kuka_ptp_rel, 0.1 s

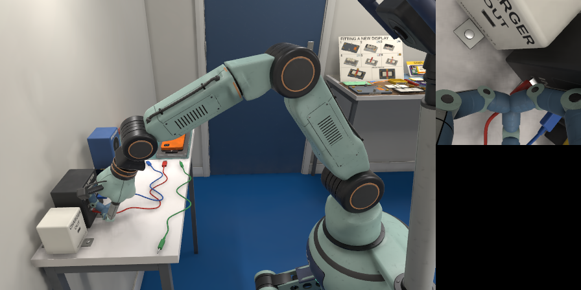R joints -8 14 90 -19 35 89, 626 41 34, 49 -9 -86, 29 -92 26, 0, tips 0 -4 133, 7 5 131, -6 7 134. Torso joints 72. Base. Camera 352 607 516, -3 -88 -47, -100 4 -2

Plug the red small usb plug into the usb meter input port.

PTP_REL {A1 -0.17, A2 -0.02, A3 0.42, A4 -1.66, A5 -1.28, A6 1.58}
GRIP(26.7)
SET_middle({middle_x 0.0, middle_y 0.0, middle_z 0.9})
